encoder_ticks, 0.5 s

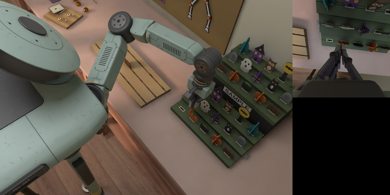R joints -35 109 74 115 66 96 93, 593 -182 938, -1 0 -100, 7 -100 0, 2. Torso joints 590. Base. Camera 73 -475 1800, 37 42 -83, 75 -66 1
1646,3283,2889,3356,2800,3142,3102,2,590,0,0,2048

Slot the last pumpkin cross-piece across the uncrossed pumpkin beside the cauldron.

1665,3264,2903,3362,2827,3136,3166,0,590,0,0,2048
